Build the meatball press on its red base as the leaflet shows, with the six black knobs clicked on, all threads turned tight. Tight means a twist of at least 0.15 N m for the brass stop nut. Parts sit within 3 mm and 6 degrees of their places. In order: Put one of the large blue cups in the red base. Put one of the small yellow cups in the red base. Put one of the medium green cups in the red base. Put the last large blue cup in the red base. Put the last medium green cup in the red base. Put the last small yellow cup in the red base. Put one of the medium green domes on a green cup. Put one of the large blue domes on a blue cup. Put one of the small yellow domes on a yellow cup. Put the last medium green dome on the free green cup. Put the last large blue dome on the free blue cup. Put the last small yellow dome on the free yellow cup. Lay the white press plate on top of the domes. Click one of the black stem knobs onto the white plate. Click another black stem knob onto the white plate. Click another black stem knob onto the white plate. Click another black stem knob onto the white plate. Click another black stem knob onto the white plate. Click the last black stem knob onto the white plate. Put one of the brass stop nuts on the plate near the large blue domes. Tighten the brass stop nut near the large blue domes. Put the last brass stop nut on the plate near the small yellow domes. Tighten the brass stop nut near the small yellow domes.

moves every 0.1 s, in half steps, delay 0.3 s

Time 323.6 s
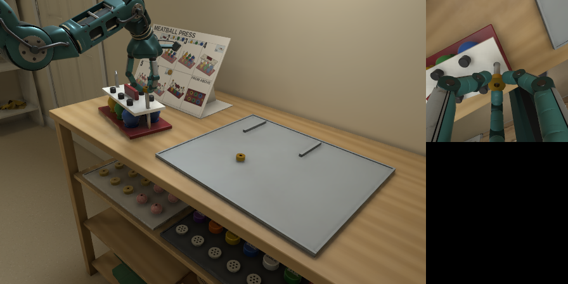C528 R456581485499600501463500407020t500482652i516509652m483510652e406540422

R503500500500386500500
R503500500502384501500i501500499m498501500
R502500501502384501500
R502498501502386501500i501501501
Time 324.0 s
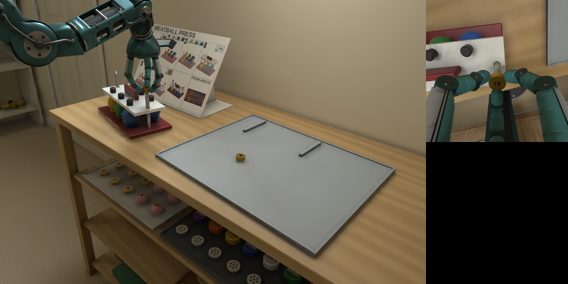C528 R456581485500600499522499402025t500479652i518511652m482511652e414535424

R500498503500392500500t500501501i500500501m501499500
R499498502500426500500t500503501i498499501m503498500
R498498499499464502500t500503501i496498501
R500498497499494502500t500505500i496498500m504498500
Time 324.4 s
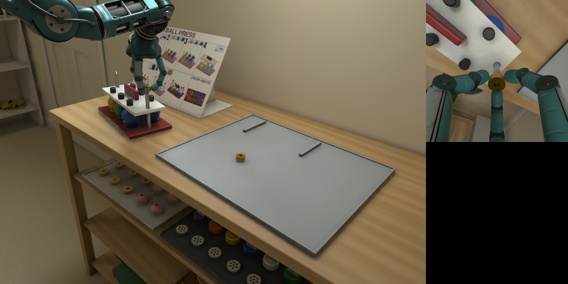C528 R456581485500600500587500450028t500478652i519511652m480511652e424520433

R500498500500514500500t500501500i499499500m501500500
R501500498500554500500t500506497i493496496m507496497
R501502498500590500500t500511494i486492492m513492492
R501502498500608500500t500514493i483490490m518490490
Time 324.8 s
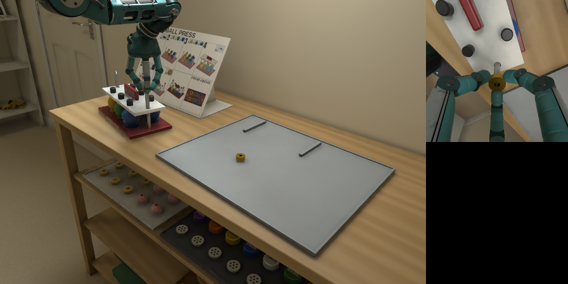C528 R456581485500600500596500472022t500481653i517510653m482510653e425516435

R498500499500612500500i484491491
R498500499501612498500
R498500499501612498500
R498500499498612499500
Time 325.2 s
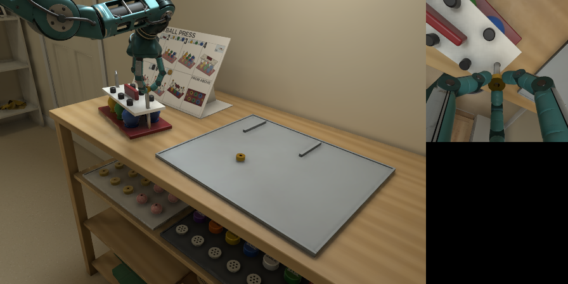C528 R456581485500600499568500427019t500482652i515508652m484510652e420528428

R497500500498606499500t500510496i489494494m513493494
R497498500501574498500t500503499i496498498m504497498
R497498500501528498500t500499500i501500500m499500500
R497500500498466499500t500499500
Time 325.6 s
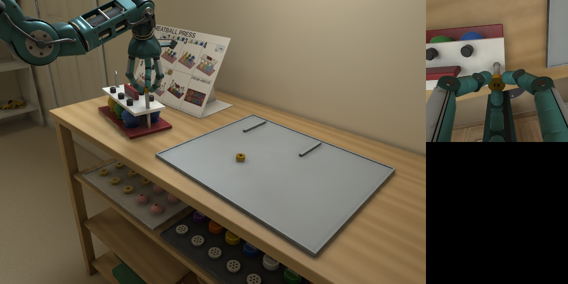C528 R456581485499600499484499401019t500483652i515508652m484509652e408539422

R497502500498414499500t500498500i501501500m499501500
R500502500500390500500i501501500m498501500
R502500501502384501500t500498499i501501499m498501500
R503498500502384501500
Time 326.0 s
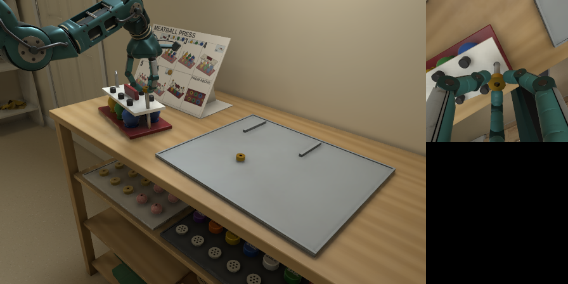C528 R456581485500600499480499402023t500480653i517510652m483510652e409539422

R503498500500384500500t500499500
R502498501500386500500t500499500i501501500
R500498503502392501500t500501500i500500501m502499500
R499498502502426501500t500504500i498499501m503498500
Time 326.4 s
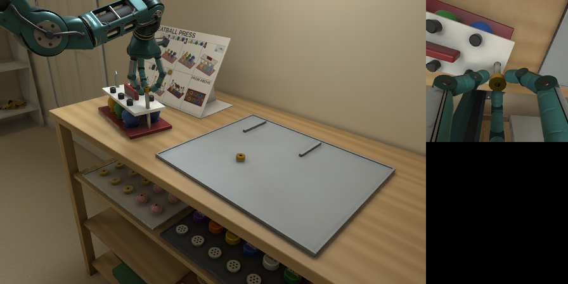C528 R456582485500600500560500420027t500478652i518510651m481511652e419528428

R498498499500464500500
R500500497499488502500t500504500i496498500m499500500
Rt500499500i496498500
Rt500503498i495497497m506497497
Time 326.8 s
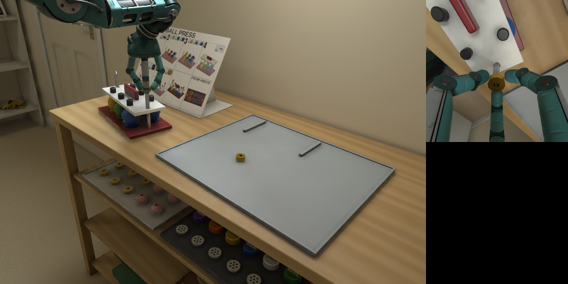C528 R456581486500600500596500472024t500480652i518510652m482510652e425516435

Rt500508497i491495495m511494496
Rt500507497i494496496m508495497
Rt500507497i492495496m508495496
Rt500509496i491494495m510494495
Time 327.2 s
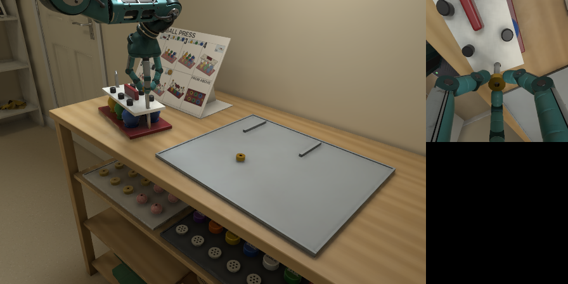C528 R456581485499600500597501474021t500481652i516509652m483510652e426514436

Ri489493494m511493494
Rt500509496
R500498497t500510496i489493494
Ri489493494
Rt500511495i488492493m513492494
R501498498501504498500t500513494i485490491m515491492
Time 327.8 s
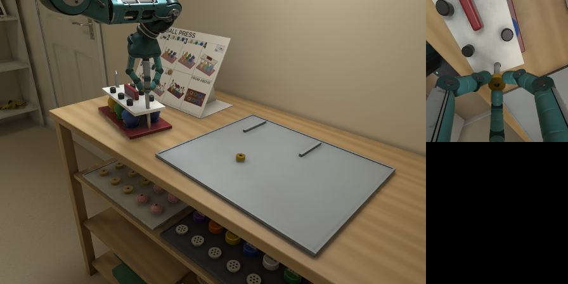C528 R456581485499600500597500474020t500482652i515509652m484509651e426514436

R501498498501508498500i485490491m515490492
R501498498500532500500i485490491m515490491
R501500498498572499500i485490491m515490491
R501498498498602499500i486490492
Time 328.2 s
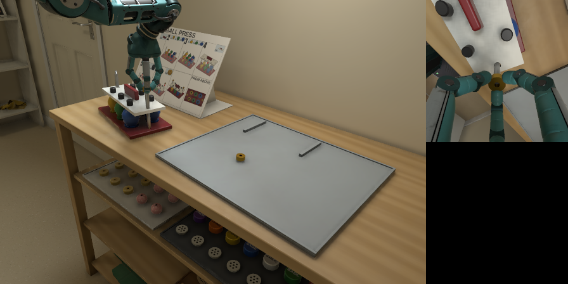C528 R456581485500600500596500472019t500482652i515509652m484509652e425516435

R500498497501612498500i486491492m516490492
R500500497503612500500i486490492
R500500497501612498500i486490491m515490491
R498500499500612500500i486490492m515490491
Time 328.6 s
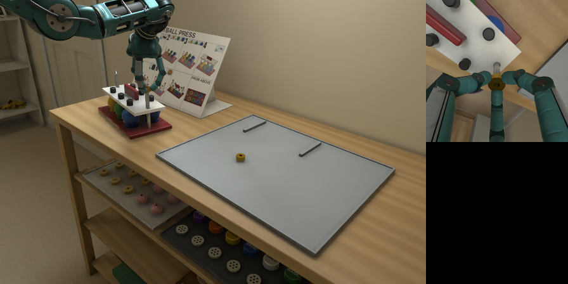C528 R456581485500600499560499420019t500482652i515508652m484509652e418530427

R498500499500614500500i486490492m515490491
R498498499501592498500t500507497i493495496m508495496
R498498499500554497500t500499500i499500500m500500501
R497500500500496497500i501500500m499500500
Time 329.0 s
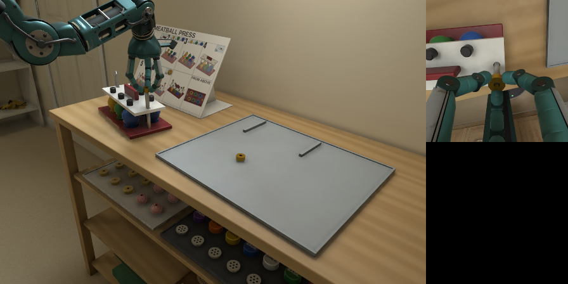C528 R456581485499600500483499401019t500482652i515509652m484509652e409539422

R498500499498436499500t500499500i501501500m499501500
R498500499500398500500t500498499i501501499m498501499
R502500501502386501500i501501499
R502500501502386501500t500499500
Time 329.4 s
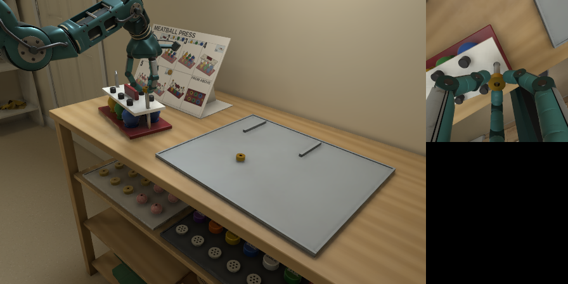C528 R456581485500600499481499402023t500480652i517510652m483510652e408539422

R502498501500386500500
R502498501500384500500i501501500
R502498501502384501500t500499501i502501501m499500501
R500498500502408501500t500504500i498499501m503499501
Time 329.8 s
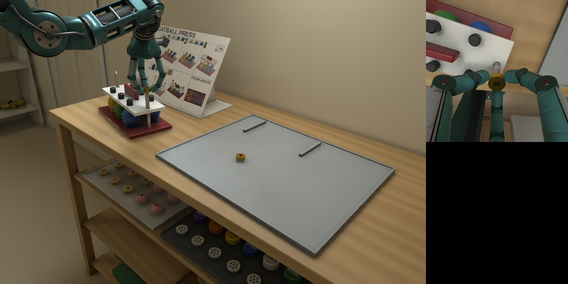C528 R456582485501600499559499419026t500478652i518510651m481511652e418530427

R497498500500446503500
Rt500505500i496498500m504498500
R501498498498502499500t500501500i498499500
R501500498500532497500t500505498i493496497m507496497
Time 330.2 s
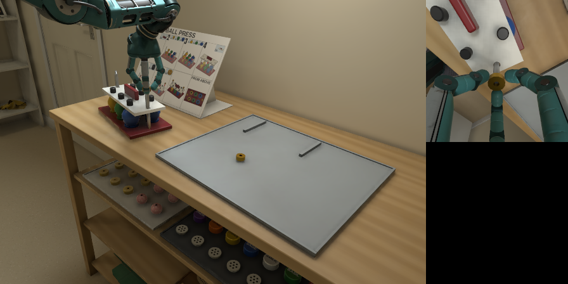C528 R456581485500600500596500472024t500480652i517510652m482510653e425516435

R503500500500574500500t500510495i487492493m513492493
R501500498500602500500t500514493i483490490m518490490
R501500498500612500500m517490490
R500500497501612498500i485491491
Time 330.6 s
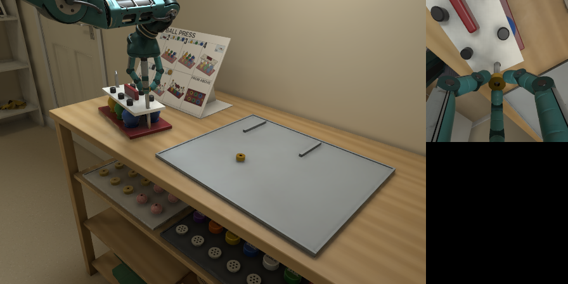C528 R456581485500600500587500450020t500481652i516509652m484509652e423522432

R500500497501612498500
R498500499501614498500
R498500499500614500500
R498498499501590498500t500507497i492495496m508495496
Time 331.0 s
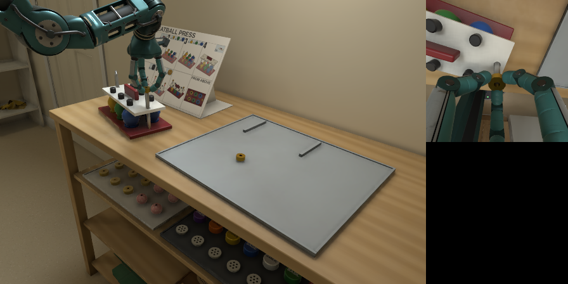C528 R456581485500600500524500403019t500482652i515509652m484509652e413535424

R500498500500552497500t500500501i499500500m501500500
R500500500498496499500t500499500i501500500m499500500
R498500499498438499500t500498500i501501500m499501500
R500502497500400500500t500498499i501501499m499501499
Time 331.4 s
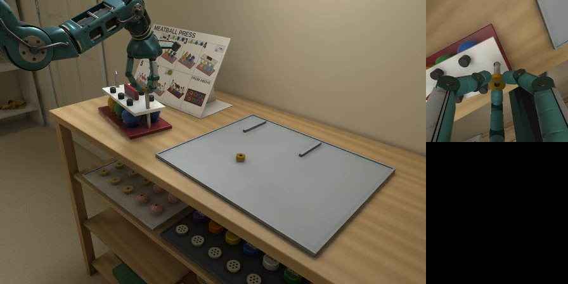C528 R456581485500600500463500407021t500481653i516509652m484510652e406540422

R503500500500386500500t500498499i502501499m498501499
R504498501502384501500m498501500
R502498501502384501500
R500500500500386500500i501501501m499501501
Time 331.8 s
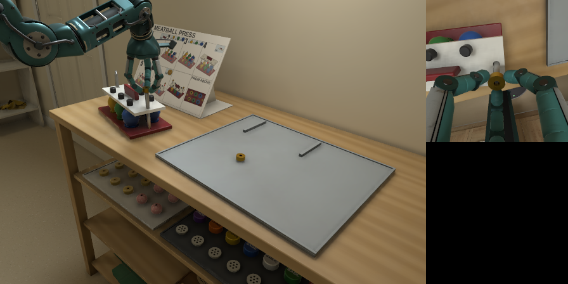C528 R456582485500600499522499402025t500478652i518510652m482510652e413536424

R499498502500386500500t500499501
R499498502502408501500t500503501i497498501m504498500
R499498502500446503500t500504500
R500500500499478502500t500505500i496497500m505497500
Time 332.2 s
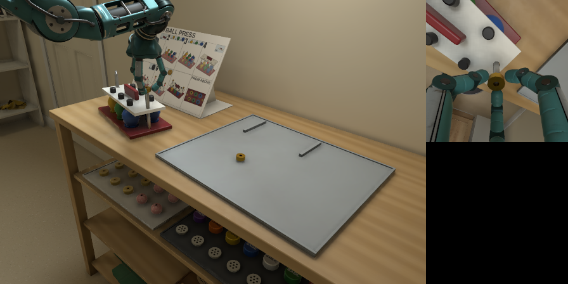C528 R456582485501600500587499451029t500477652i520511652m480511653e423522432

R501498498t500501500i499499500m501499500
Rt500505498i494496497m507496497
Rt500509495i488493493m512493493
Rt500510495i487492493m513493493
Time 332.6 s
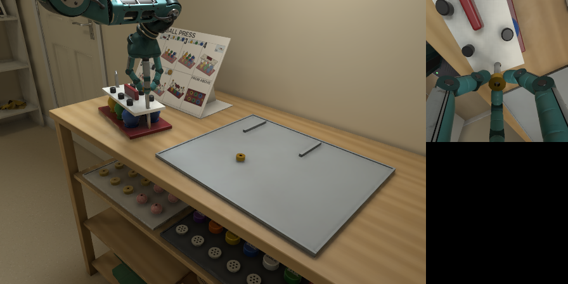C528 R456581485500600500597500474023t500480653i517510653m483510653e426515436

hold
Rm511494494
R502498501
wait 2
R502496501501506498500t500511495i485491492m514492492
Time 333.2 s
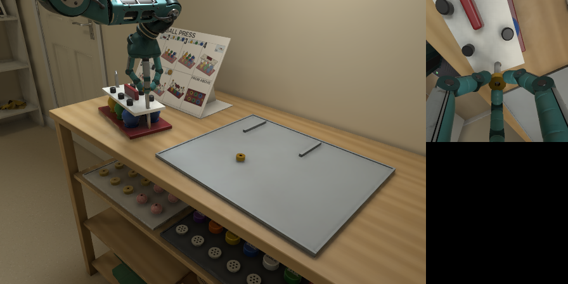C528 R456582485500600500597500474020t500482652i516509652m485509652e426515436

R502496501500518500500t500512495i484490491m516491491
R503498503500552500500t500513494i483490490m517491490
R503498500501588498500
R503498500501608498500
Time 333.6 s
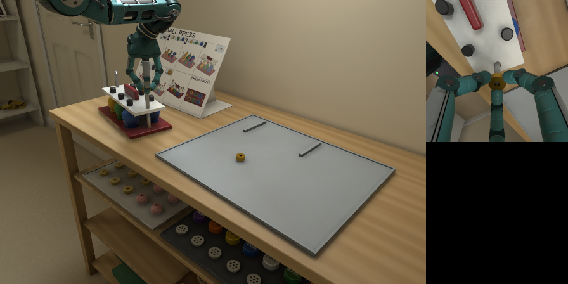C528 R456581485500600500596500471019t500482652i516509652m485509652e425516435

R503498500500614500500
R502498501500614500500
R502498501501614498500
R503498500501612498500
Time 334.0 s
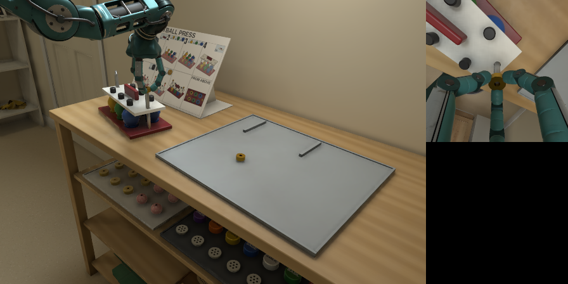C528 R456582485500600499561500420019t500482652i515509652m485509652e417531426

R502498501501604498500t500509496i487493493m513493493
R502498501500572497500t500503499i496497498m505497498
R502498501500528497500t500499500i501500500m499500500
R501498498500466500500t500499500
